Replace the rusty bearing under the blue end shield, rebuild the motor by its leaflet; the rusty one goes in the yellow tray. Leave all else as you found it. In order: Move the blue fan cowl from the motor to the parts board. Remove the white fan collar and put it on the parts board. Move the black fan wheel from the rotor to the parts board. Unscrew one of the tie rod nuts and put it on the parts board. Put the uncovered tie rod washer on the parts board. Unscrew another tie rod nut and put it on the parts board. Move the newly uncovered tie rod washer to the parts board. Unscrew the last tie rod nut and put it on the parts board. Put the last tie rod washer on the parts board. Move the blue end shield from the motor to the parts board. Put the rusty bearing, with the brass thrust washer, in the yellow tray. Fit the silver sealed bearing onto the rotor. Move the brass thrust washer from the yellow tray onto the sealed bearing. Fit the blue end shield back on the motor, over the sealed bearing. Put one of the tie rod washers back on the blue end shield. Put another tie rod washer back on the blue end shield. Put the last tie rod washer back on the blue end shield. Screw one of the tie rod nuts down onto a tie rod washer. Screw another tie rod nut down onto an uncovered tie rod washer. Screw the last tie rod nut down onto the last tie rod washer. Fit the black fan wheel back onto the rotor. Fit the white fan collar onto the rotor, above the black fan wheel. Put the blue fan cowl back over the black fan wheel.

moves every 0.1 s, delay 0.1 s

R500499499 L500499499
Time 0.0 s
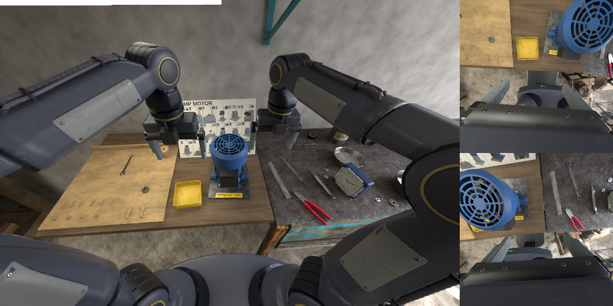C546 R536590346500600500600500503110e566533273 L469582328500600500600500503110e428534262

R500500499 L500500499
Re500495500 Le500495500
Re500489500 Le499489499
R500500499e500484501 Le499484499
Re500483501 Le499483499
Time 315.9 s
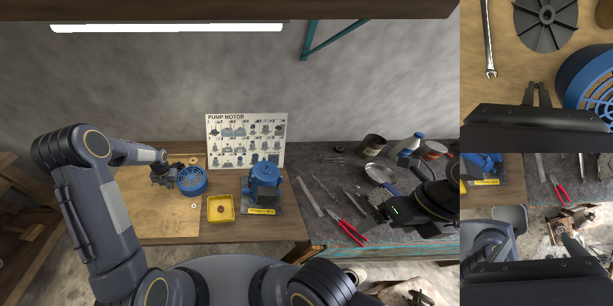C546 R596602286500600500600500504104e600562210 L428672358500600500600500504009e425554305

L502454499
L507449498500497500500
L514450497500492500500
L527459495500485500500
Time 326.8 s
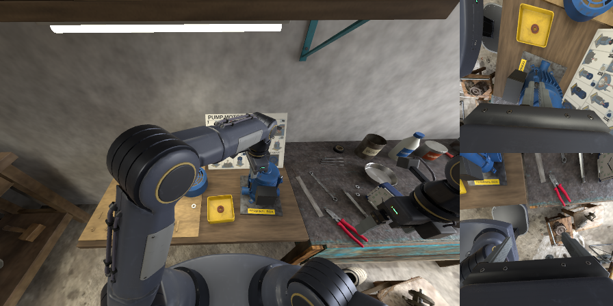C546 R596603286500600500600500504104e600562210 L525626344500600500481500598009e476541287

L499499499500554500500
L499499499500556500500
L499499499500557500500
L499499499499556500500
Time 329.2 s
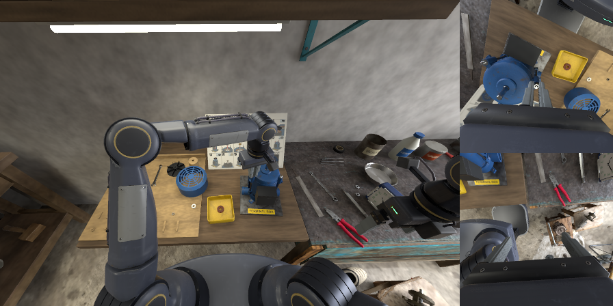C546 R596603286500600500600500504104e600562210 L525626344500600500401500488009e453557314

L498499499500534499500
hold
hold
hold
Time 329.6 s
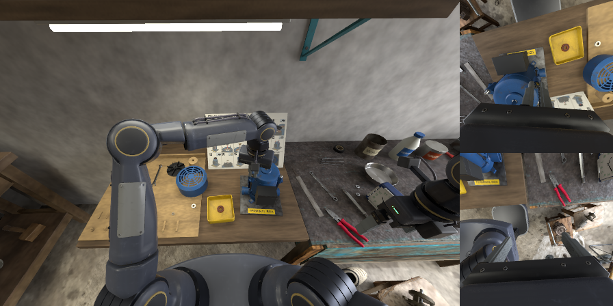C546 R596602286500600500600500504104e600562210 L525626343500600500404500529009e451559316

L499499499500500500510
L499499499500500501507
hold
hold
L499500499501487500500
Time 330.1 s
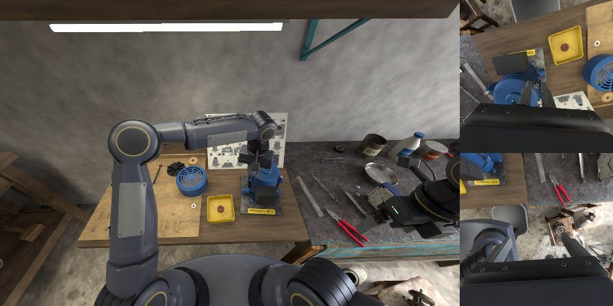C546 R596602286500600500600500504104e600562210 L525626344499600500404500529016e452559316

L499500499501466500500
L499499499500450500500
L499499498500445499500
L499499499500444500500
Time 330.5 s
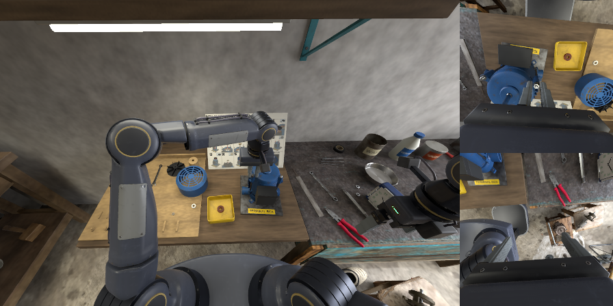C546 R596602286500600500600500504104e600562210 L525626344500600500402499478016e454555313

L498499499500445500500
L499499499500445500500
L499499499500444500500e505492491
L499499499500444500500
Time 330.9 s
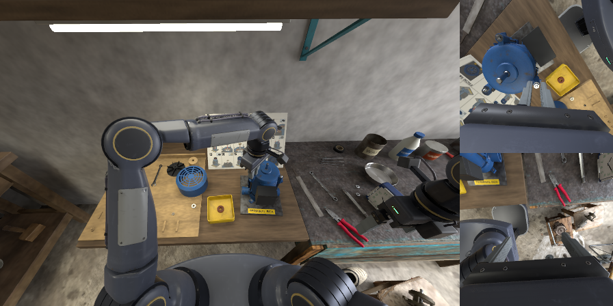C546 R596602286500600500600500504104e600562210 L525626344500600500447500415016e457551308

L499499499500444500500
L498499499500445500500
L499499499500443500500
L499500499500443500500
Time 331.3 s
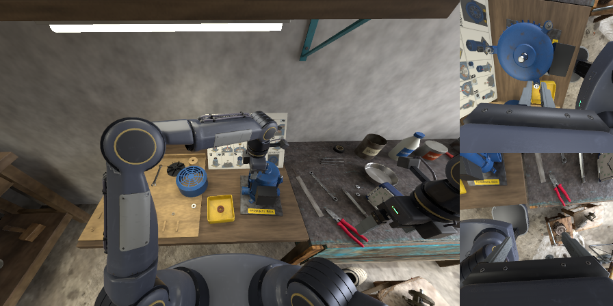C546 R596602286500600500600500504104e600562210 L525626344500600500526500403016e460548304

L499499499500445500500
L499499499500444500500
L499499499500444500500
L499499499500445500500
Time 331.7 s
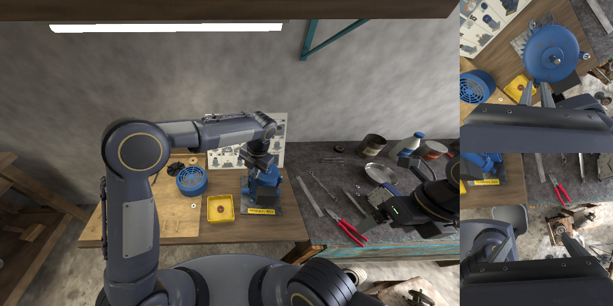C546 R596602286500600500600500504104e600562210 L525626344500600500587500452016e464545299

L499499499500444500500
L499500499500443500500
L499500499500444500500
L499499499500445500500
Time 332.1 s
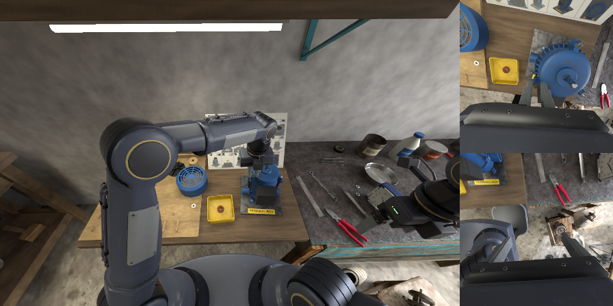C546 R596602286500600500600500504104e600562210 L525626344500600500596500530016e469543295

L499499499500444500500
L499499499500443500500e510497491
L499500499500445500500
L499500499500445500500
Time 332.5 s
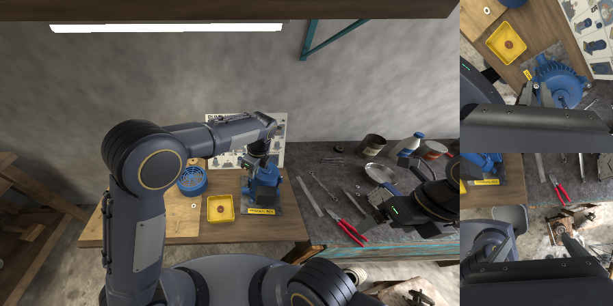C546 R596603286500600500600500504104e600562210 L525626344500600500545500589016e473542291

L499500499500444500500
L499499499500455500500
L499499499500477500500
hold
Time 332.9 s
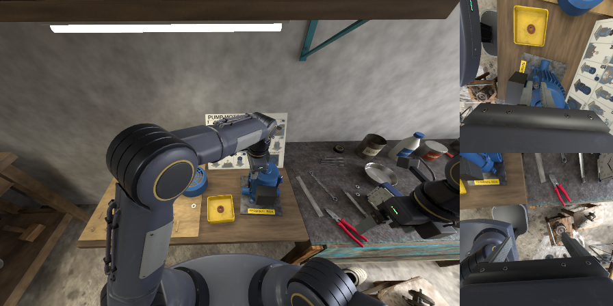C546 R596603286500600500600500504104e600562210 L525626344500600500478500598016e477541287

hold
L499499499501500500484
hold
hold
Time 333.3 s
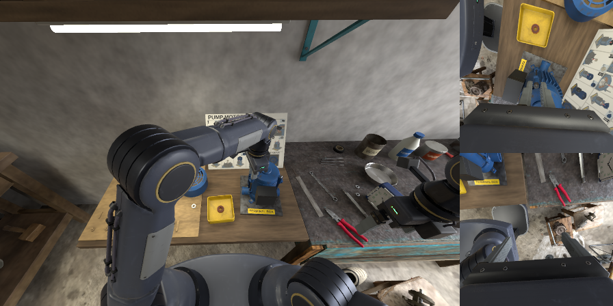C546 R596603286500600500600500504104e600562210 L525626344500600500476500597016e477541287

hold
hold
hold
L499500499500513500500
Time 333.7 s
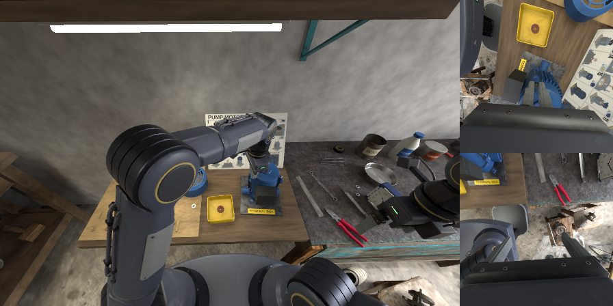C546 R596603286500600500600500504104e600562210 L525626344500600500476500597009e477541287

L499500499500534500500
L499500499500550500500
L499500499500555500500
L499500499500556500500
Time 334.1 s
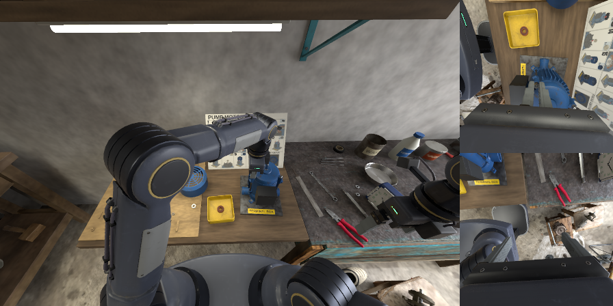C546 R596603286500600500600500504104e600562210 L525626344500600501526500596009e473542290

L499500499499556500500
L499500499499556500500
L499500499499557500500
L499500499500557500500
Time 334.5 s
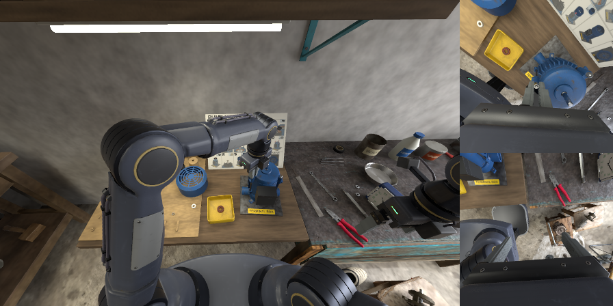C546 R596603286500600500600500504104e600562210 L525626344500600500588500548009e469543295

L499500499500555500500
L499500499500555499500
L499500499500556500500
L499500499500557500500
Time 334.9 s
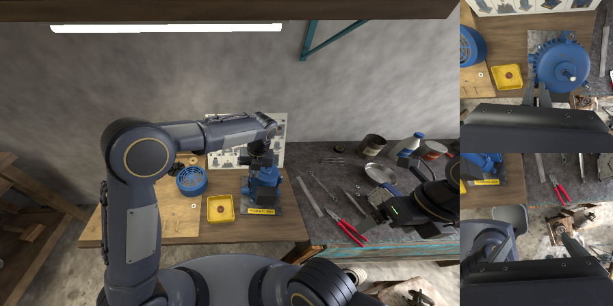C546 R596603286500600500600500504104e600562210 L525626344500600500596500470009e464545299

L499500499500557500500e488508514
L499500499500557500500
L499500499499556500500
L499500499499557500500
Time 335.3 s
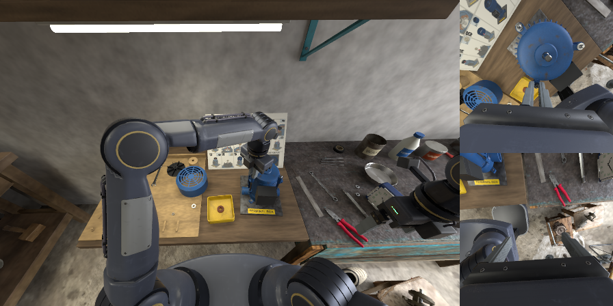C546 R596603286500600500600500504104e600562210 L525626344500600500544500410009e460548304

L499500499500557500500
L499500499500556499500
L499500499500555499500
L498500499500556500500
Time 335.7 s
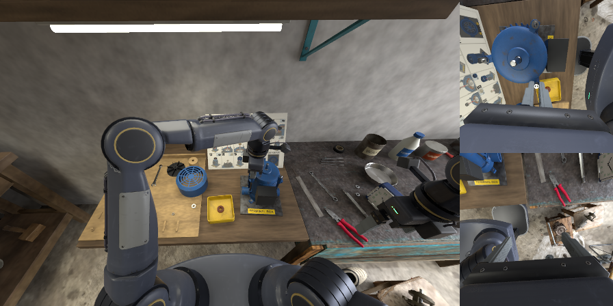C546 R596603286500600500600500504104e600562210 L525626344500600500466500406009e457551309

L498500499500557500500
L499500499500556500500
L499500499500555500500
L499500499500557499500
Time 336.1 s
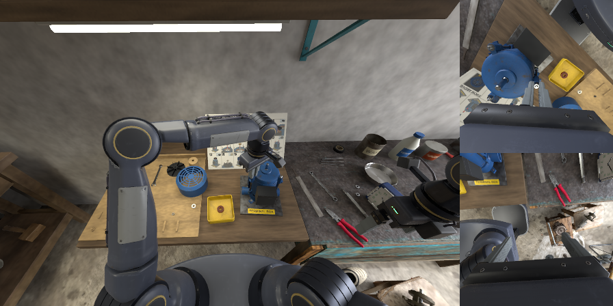C546 R596603286500600500600500504104e600562210 L525626344499600500408499460009e454555313

L499500499500556499500e492513512
L499500499500544500500
L499500499500522500500
hold
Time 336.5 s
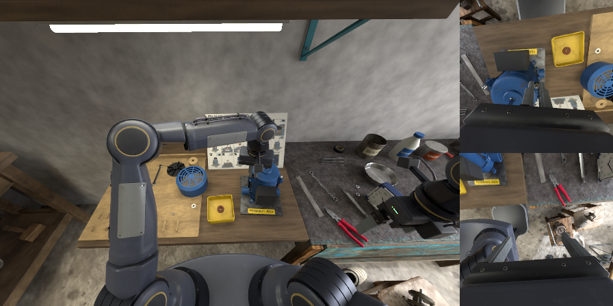C546 R596602286500600500600500504104e600562210 L525626344500600500404500527009e452559316

hold
L499500499500500500510
L498500499500500500507
hold
L499499499
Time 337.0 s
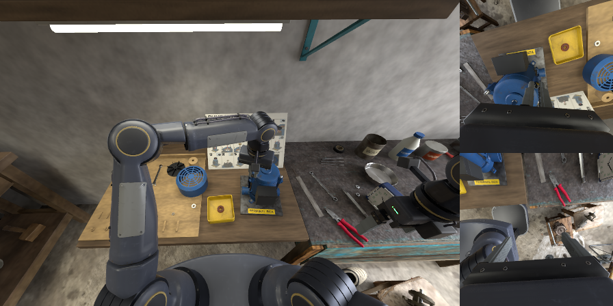C546 R596602286500600500600500504104e600562210 L525626344500600500404500529019e452559316

L499499499500496500500
L499499499500478500500
L499499499500457500500
L499499499500446500500
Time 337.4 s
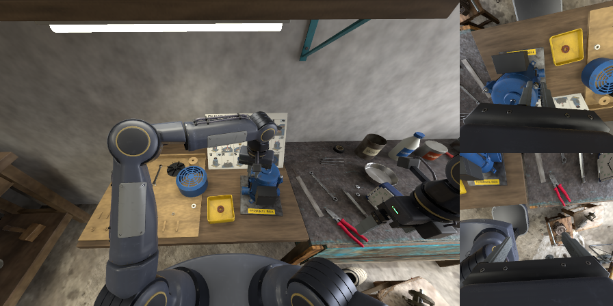C546 R596602286500600500600500504104e600562210 L525627344500600500401500516016e452558316

L499499499500445500500
L499499499501445500500
L499499499501444500500
L499499499500443500500e506492491
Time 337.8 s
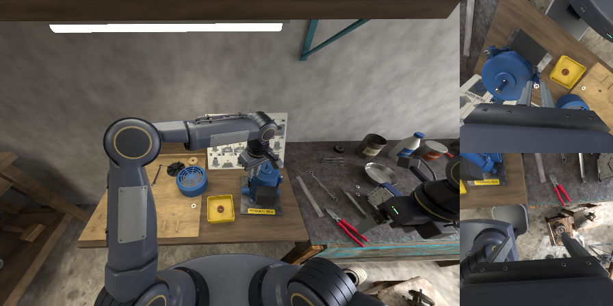C546 R596602286500600500600500504104e600562210 L525626344500600500425500434016e456552310

L499499499500444500500
L499500499500443500500
L499499498500445500500
L498499499500445500500
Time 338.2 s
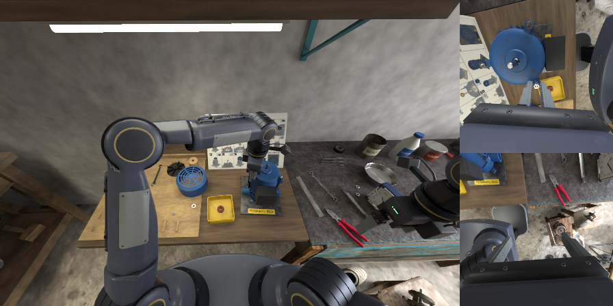C546 R596602286500600500600500504104e600562210 L525627344500600500486500401016e458550307

L499499499500444500500
L499500499500443500500
L499499499500444500500
L498499499500443500500
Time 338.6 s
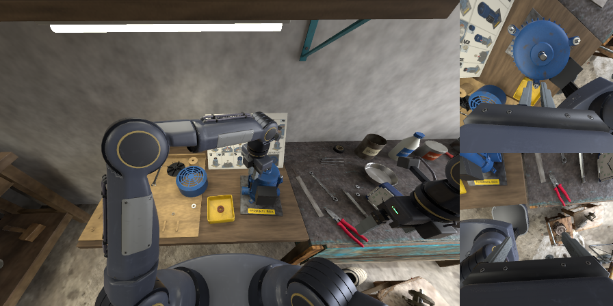C546 R596602286500600500600500504104e600562210 L525627344500600500569500428016e463546301

L498499499500444500500
L499499499500445500500
L499499500500444500500
L499499500501445500500
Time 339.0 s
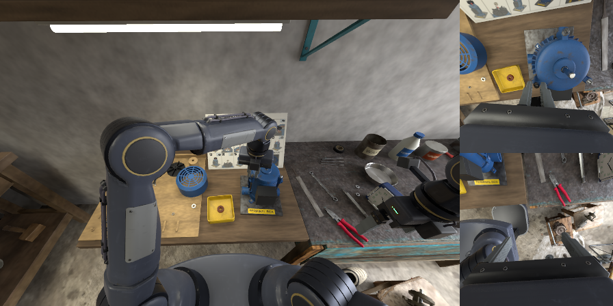C546 R596602286500600500600500504104e600562210 L525626344500600500600500499016e467544296

L499500499500444500500e509497491
L499500498500444500500
L499500499500443500500
L499499499500444500500
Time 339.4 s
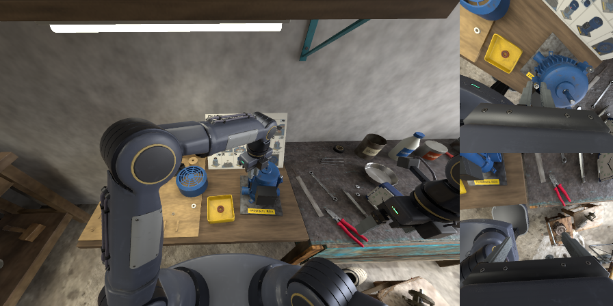C546 R596602286500600500600500504104e600562210 L525626343500600500570500572016e471542292

L499499499500444500500
L499499499500444500500
L499500499500449500500
L499500500500467500500
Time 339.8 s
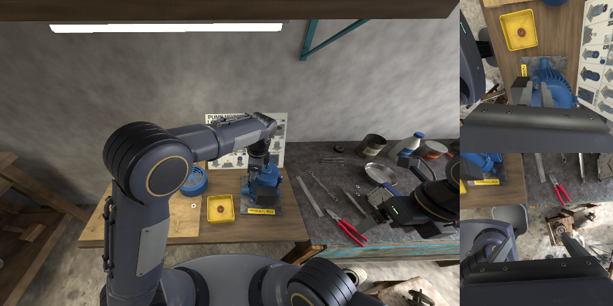C546 R596602286500600500600500504104e600562210 L525626344500600500497500600016e476541288

hold
L499499499500498500500
L499499499500500500484
hold
hold
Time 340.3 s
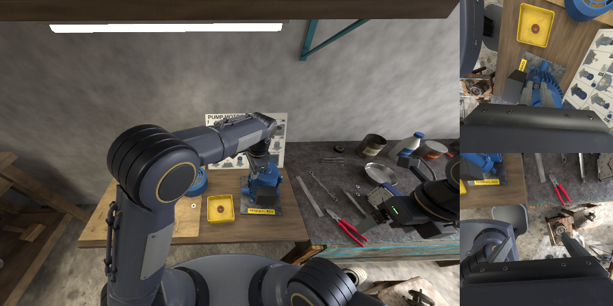C546 R596602286500600500600500504104e600562210 L525626344500600500476500597016e477541287

hold
hold
hold
L499499499501504500500
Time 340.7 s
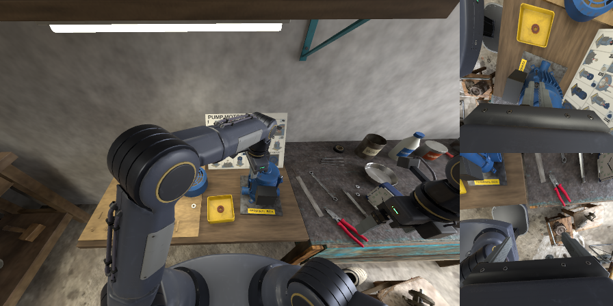C546 R596602286500600500600500504104e600562210 L525626344500600500477500597009e477541287

L499500499500522500500
L499500499500543500500
L499500499500554500500
L499500499500556500500
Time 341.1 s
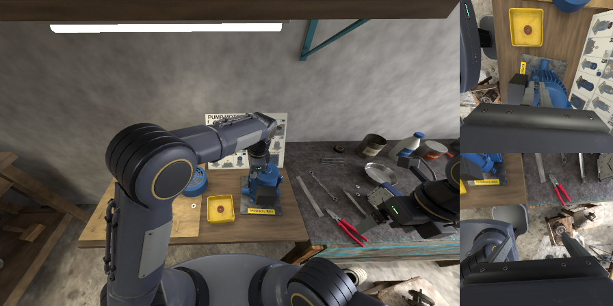C546 R596602286500600500600500504104e600562210 L525626344500600500517500599009e474542290

L499500499500556500500
L499500499499556500500
L499500499499557500500
L499500499499556499500
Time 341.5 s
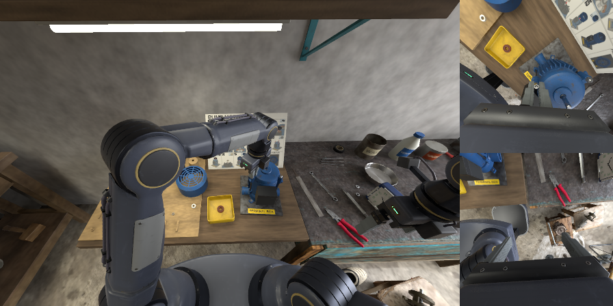C546 R596602286500600500600500504104e600562210 L525626344499600500582500557009e469543294

L499500499500556499500
L499500499500556500500
L499500499500556500500
L499500499500556500500e488507514
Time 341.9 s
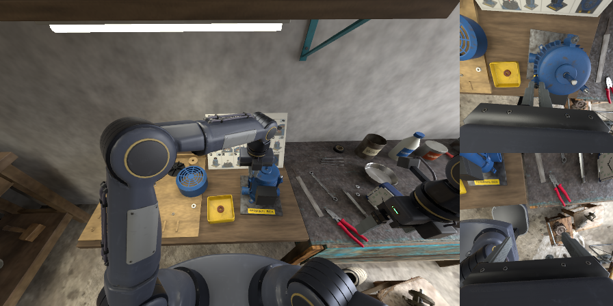C546 R596602286500600500600500504104e600562210 L525626344500600500598500479009e465545299

L499499499500556500500
L498499499500556500500
L498499499500555500500
L498499499500556500500
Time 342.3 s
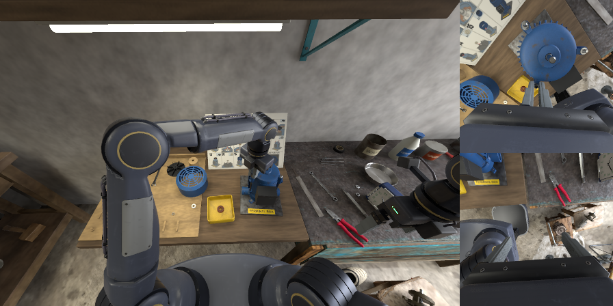C546 R596602286500600500600500504104e600562210 L525626344500600500553500415009e460547304

L498499499500556500500
L498499499500556500500
L498499499500555500500
L498499499500556500500
